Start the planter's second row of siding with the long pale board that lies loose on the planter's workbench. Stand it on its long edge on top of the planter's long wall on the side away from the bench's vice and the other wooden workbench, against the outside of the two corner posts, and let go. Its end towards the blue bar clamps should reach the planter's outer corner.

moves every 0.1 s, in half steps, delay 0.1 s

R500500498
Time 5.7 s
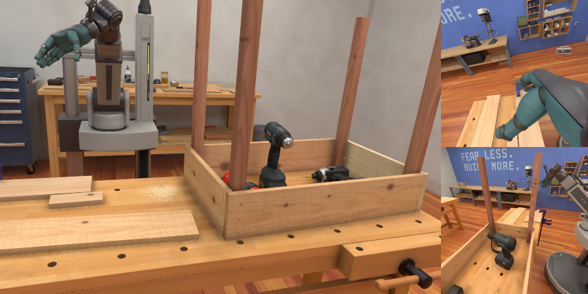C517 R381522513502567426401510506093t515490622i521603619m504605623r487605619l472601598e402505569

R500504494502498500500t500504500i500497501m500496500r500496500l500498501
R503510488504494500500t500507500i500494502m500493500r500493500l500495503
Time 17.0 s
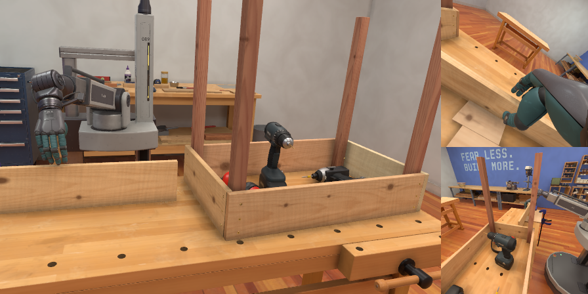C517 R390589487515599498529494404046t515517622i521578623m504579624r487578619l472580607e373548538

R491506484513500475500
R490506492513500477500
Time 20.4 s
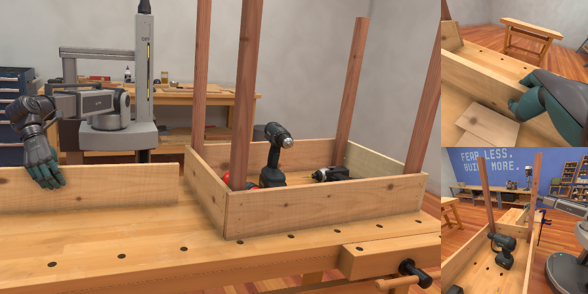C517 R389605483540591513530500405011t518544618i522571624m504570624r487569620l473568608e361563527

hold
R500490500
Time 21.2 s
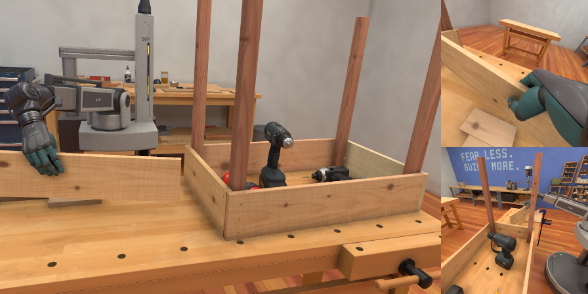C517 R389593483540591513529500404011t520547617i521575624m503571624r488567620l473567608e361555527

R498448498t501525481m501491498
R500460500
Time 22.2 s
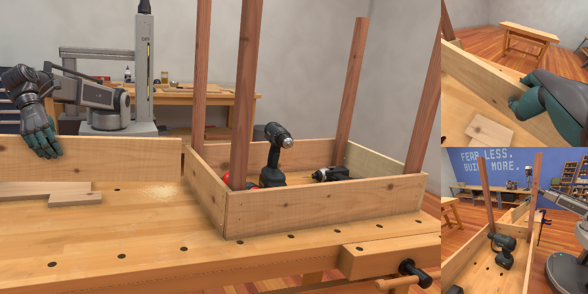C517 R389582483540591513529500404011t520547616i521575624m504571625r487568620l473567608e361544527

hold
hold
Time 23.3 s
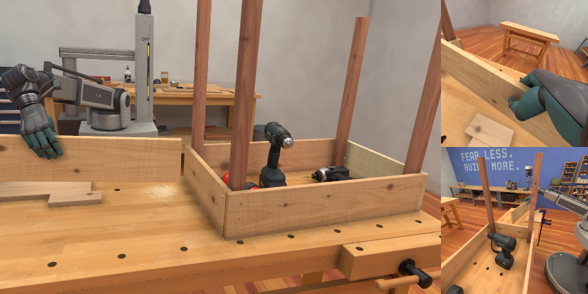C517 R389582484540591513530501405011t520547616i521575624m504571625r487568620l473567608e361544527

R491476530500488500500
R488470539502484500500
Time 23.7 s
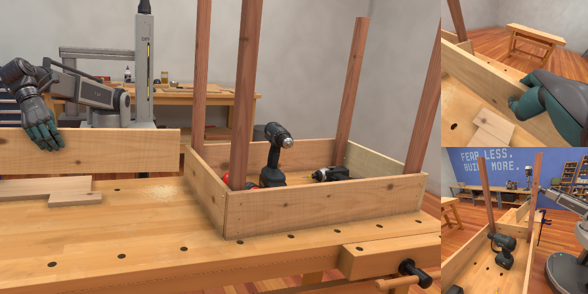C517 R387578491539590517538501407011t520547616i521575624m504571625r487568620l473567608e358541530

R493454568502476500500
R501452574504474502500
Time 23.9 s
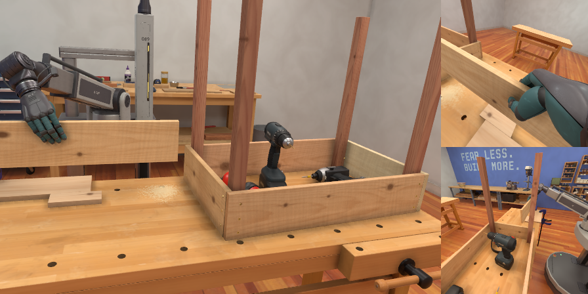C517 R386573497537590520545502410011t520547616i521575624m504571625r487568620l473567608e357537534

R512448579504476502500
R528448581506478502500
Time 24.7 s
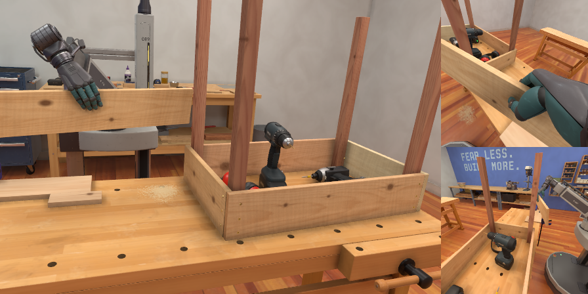C517 R403555530527590534565509425011t519547616i521575624m504571625r487569620l473567608e371522554

R586474552504500502500
R588476550504500502500
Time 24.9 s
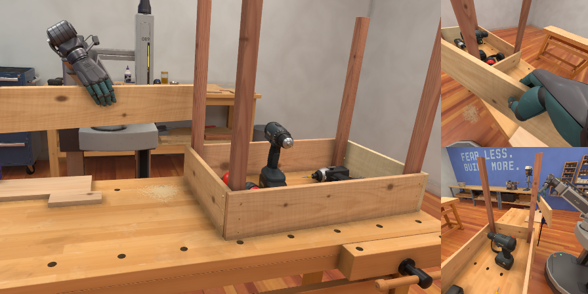C517 R412552536526590536565511425011t519547616i521575624m504571625r487569620l473567608e378519558

R588478550504502502500
R588480548502504500500
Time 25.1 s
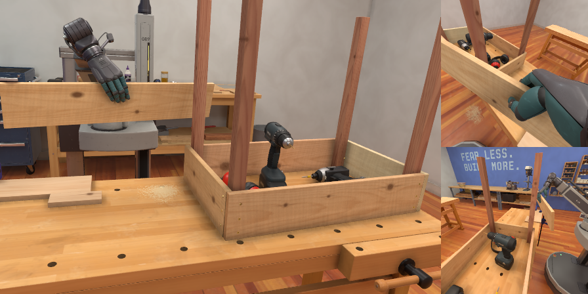C517 R422550542524590537565513425011t519547616i521575624m504571625r487569620l473567608e387517563

R588482550502504500500
R588484550502504500500
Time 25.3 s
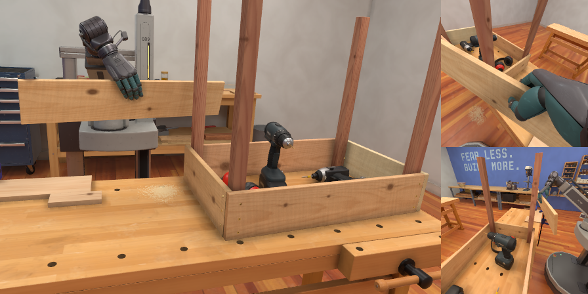C517 R432548548524590537564514424011t519547616i521575624m504572625r487569620l473567608e395516568

R586484552502504498500
R586488552500504498500
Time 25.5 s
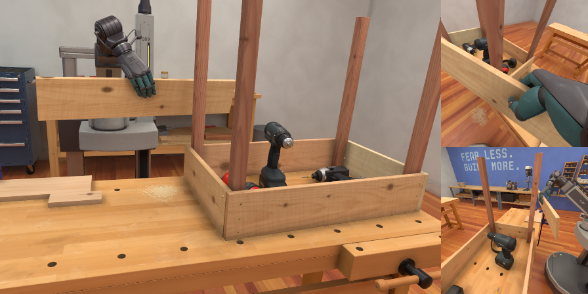C517 R442547554524590538563515424011t519547616i521575624m504572625r487569620l473567608e403515573

R586490552500504498500
R586492550500504498500
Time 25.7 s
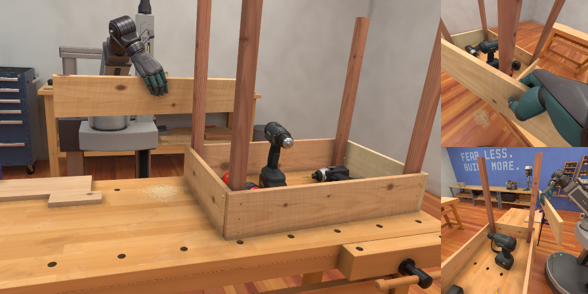C517 R451546560524589537562515423011t519547616i521575624m504572625r487569620l473567608e411514579

R588496548498506498500
R588500548498506496500
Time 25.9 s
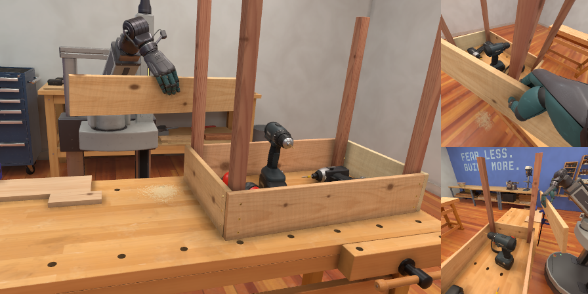C517 R461545566525589537561515422011t519547616i521575624m504572625r487569620l473567608e418514584

R588502546496504496500
R590504540496504496500
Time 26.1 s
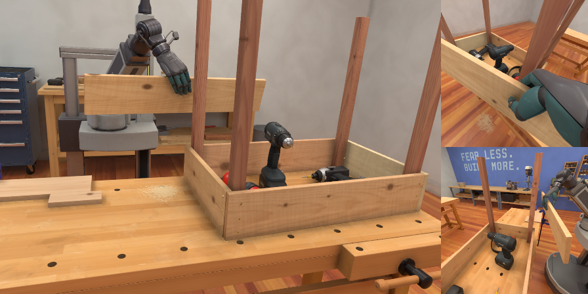C517 R471546572527590536559514420011t519547616i521575624m504572625r487569620l473567608e426514589

R592508536496506496500
R593514530494506496500
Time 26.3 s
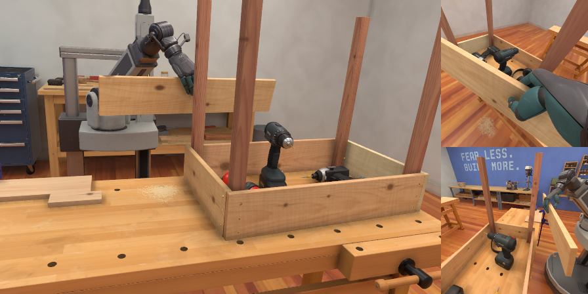C517 R482547577528590534558512419011t519547616i521575624m504572625r487569620l473567608e434515594

R595516526492504494500
R595518523492504494500
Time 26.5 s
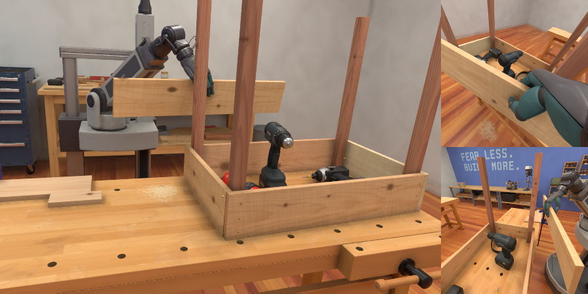C517 R492548581529590531556510418011t519547616i521575624m504572625r487569620l473567608e442517598

R595520519492504494500
R595522515492504496500
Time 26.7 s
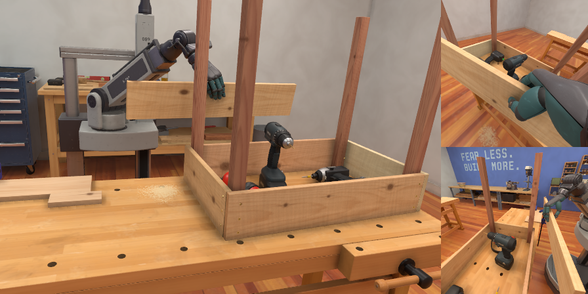C517 R503551584531591528555507417011t519547616i521575624m504572625r487569620l473567608e451519602

R598524513492504496500
R598524511492504494500
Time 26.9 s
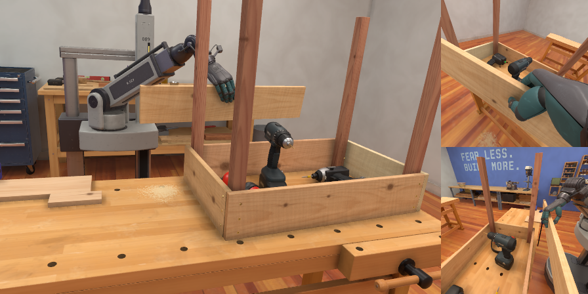C517 R514554586533591526554504416011t519547616i521575624m504572625r487569620l473567608e460521605

R594524506490504494500
R586522506490504496500
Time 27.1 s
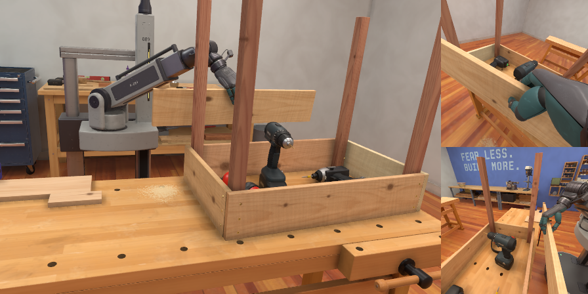C517 R525557587535591523553501416011t519547616i521575624m504572625r487569620l473567608e469524607

R578518506492504496500
R564514501494502496500
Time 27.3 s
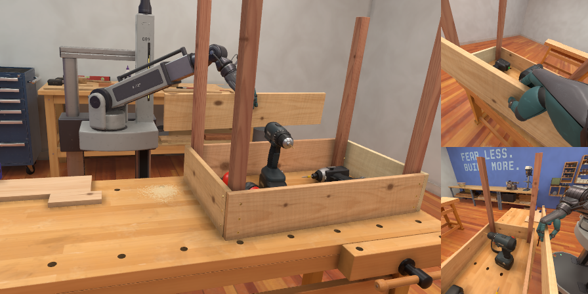C517 R535560589536591519552497415011t519547616i521575624m504572625r487569620l473567608e477527609

R550510498494502498500
R536506500
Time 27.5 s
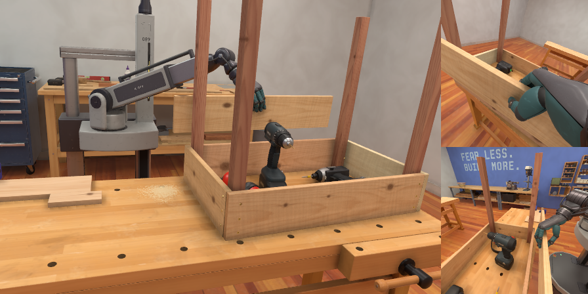C517 R543562589537591517552495415011t519547616i521575624m504571625r487568620l473567608e484529611

R524504499
R510500496498500498500
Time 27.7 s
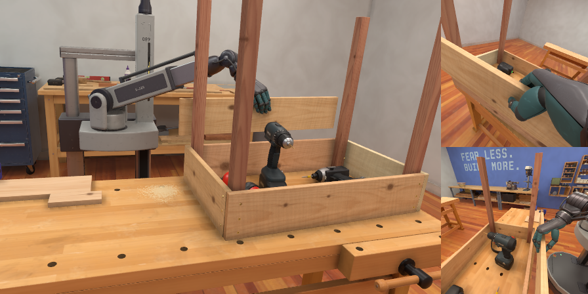C517 R547563590537591515551493414011t519547616i521575624m504571625r487569620l473567608e488530612

hold
hold
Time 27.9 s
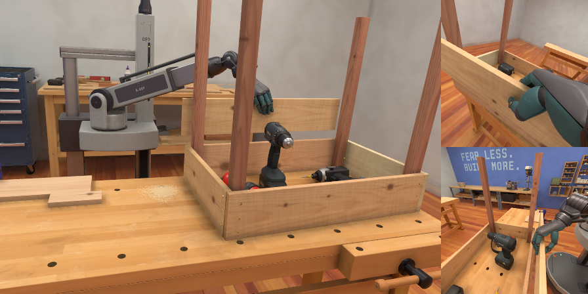C517 R549564590538591515551493414011t519547616i521575624m504571625r487568620l473567608e490530612

hold
hold
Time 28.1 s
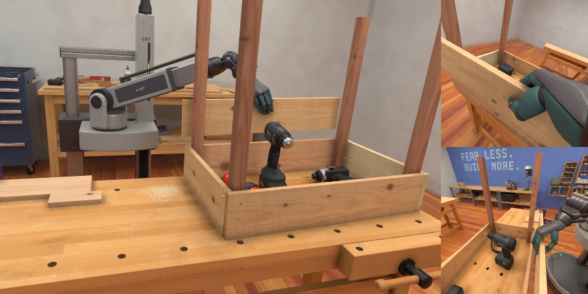C517 R549564590538591515551492414011t519547616i521575624m504571625r487569620l473567608e489530612

R496494496
hold
R496494496
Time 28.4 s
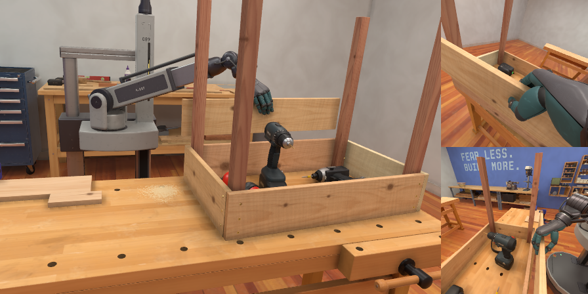C517 R549564590538591515551492414011t519547616i521575624m504571625r487568620l473567608e489530612

hold
hold
R500498490
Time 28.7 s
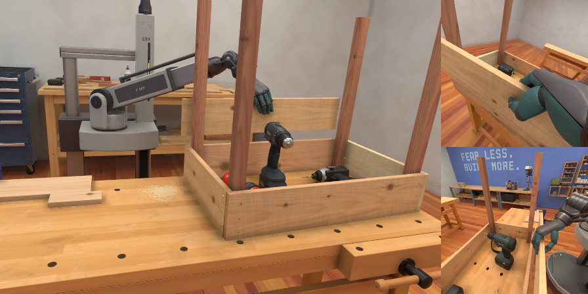C517 R548564589538591515551492414011t519547616i521575624m504571625r487569620l473567608e489530612

R505502482
R511506476500502500500
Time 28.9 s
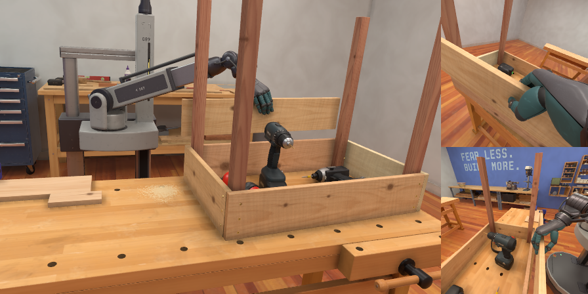C517 R549564589538591515551492414011t519547616i521575624m504571625r487568620l473567608e490530611

R513506473498502500500
R513506473
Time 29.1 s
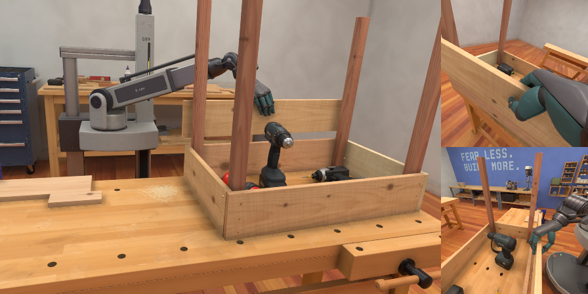C517 R550565587538591515551493414011t519547616i521575624m504571625r487569620l473567608e491531609

R509504476
R505502480
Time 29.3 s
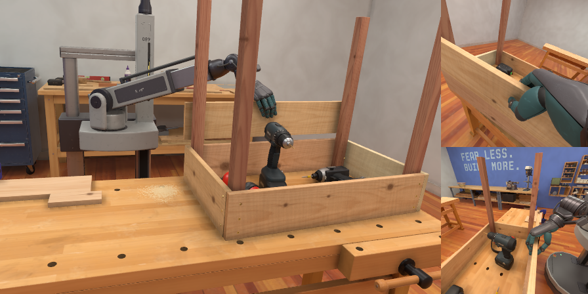C517 R552566584538591514550492414011t519547616i521575624m504571625r487568620l473567608e493532607

R503502484
R503502486
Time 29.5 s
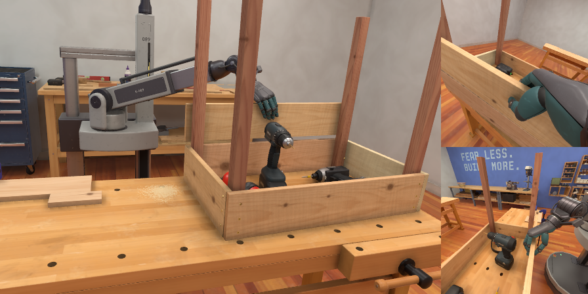C517 R553567582538591514550492414011t519547616i521575624m504571625r487568620l473567608e494533605

R501504488
R498508492
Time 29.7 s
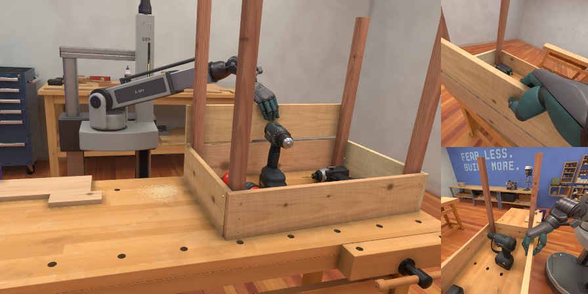C517 R553568580538591514550492414011t519547616i521575624m504571625r487568620l473567608e494534604

R498512494
R498512494
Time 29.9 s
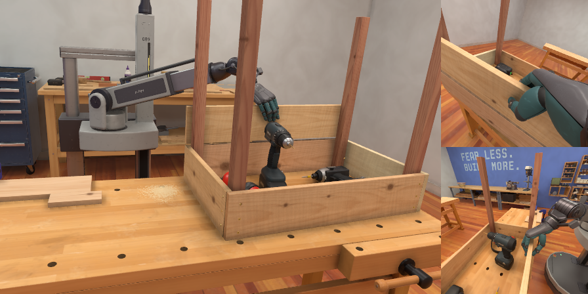C517 R553569580538591514551492414011t519547616i521574624m504571625r487568620l473567608e494535604

R498510494
R498506496
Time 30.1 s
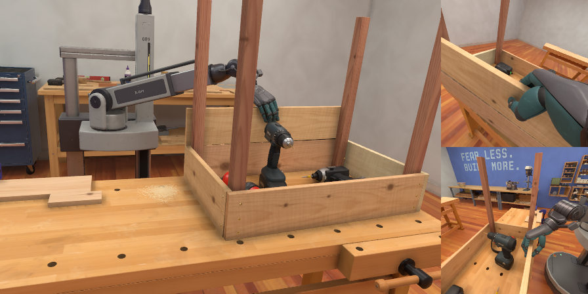C517 R553571580538591514550492414011t519547616i521574624m504571625r487568620l473567608e494536604

hold
hold
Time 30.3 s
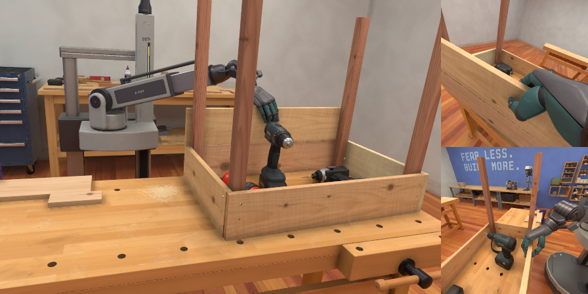C517 R553571580538591513550491414010t520547616i521575624m504571625r487568620l473567608e494537604

hold
R500504498
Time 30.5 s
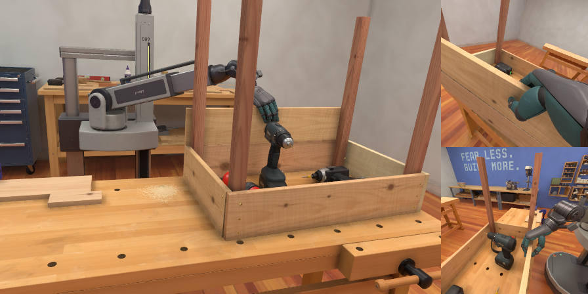C517 R553571580538591513550491414010t520547616i521575624m504571625r487568620l473567608e494537604

hold
R500504498
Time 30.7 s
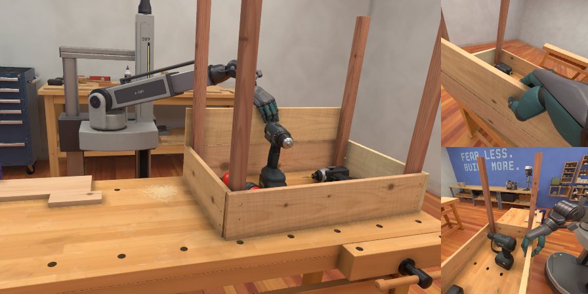C517 R553571580538591513550491414010t520547616i521575624m504571625r487568620l473567608e494537604

hold
hold
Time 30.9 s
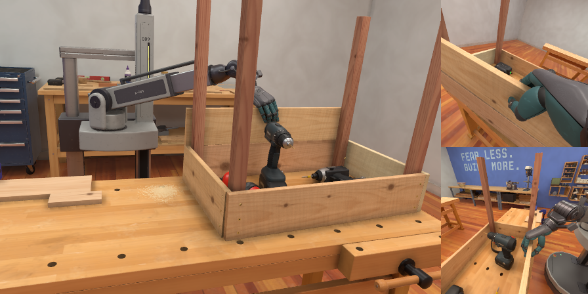C517 R553571580538591513550491414010t520547616i521575624m504571625r487568620l473567608e494537604

hold
hold
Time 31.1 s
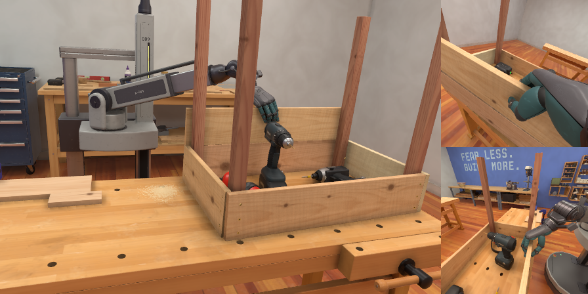C517 R553571580538591513550491414010t520547616i521575624m504571625r487568620l473567608e494537604

hold
hold
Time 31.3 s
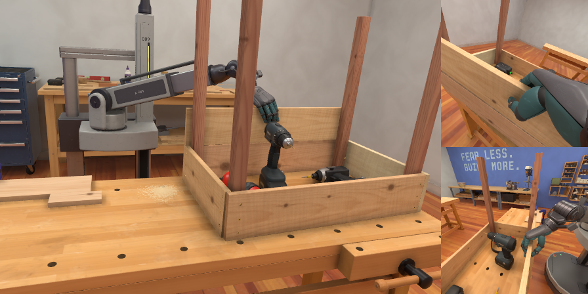C517 R553571580538591513550491414010t520547616i521575624m504571625r487568620l473567608e494537604

hold
hold
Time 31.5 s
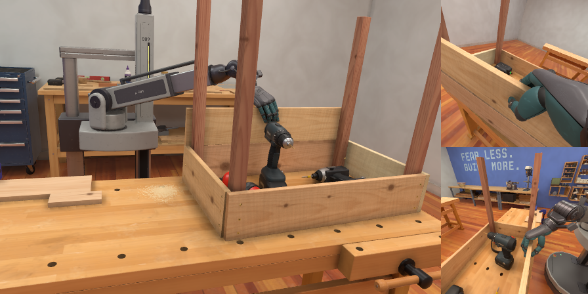C517 R553571579538591513550491414010t520547616i521575624m504571625r487568620l473567608e494537604

hold
hold
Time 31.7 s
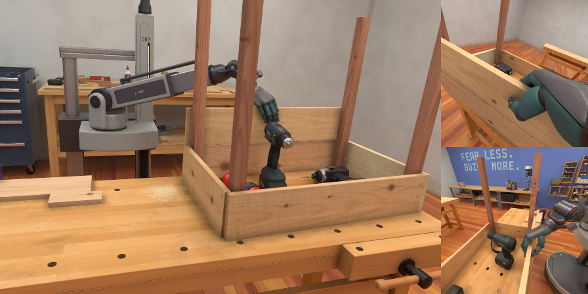C517 R553571580538591513550491414010t520547616i521575624m504571625r487568620l473567608e494537604

hold
R500508498t501517489i500491499m500494499r500498499
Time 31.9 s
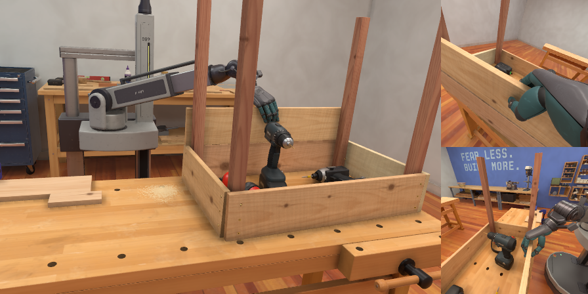C517 R553571580538591513550491414010t520547616i521575624m504571625r487568620l473567608e494537604

Rt500504498i500498500m500499500r500499500
Rt500499500i500501500m500501500r500501500
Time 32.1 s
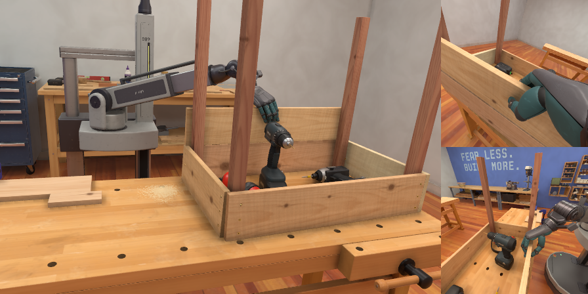C517 R553571580539591513550491414011t520547616i521575624m504571625r487568620l473567608e494537604

Rl500501500
Rt499499500i500501500m500501500r500501500l500502500
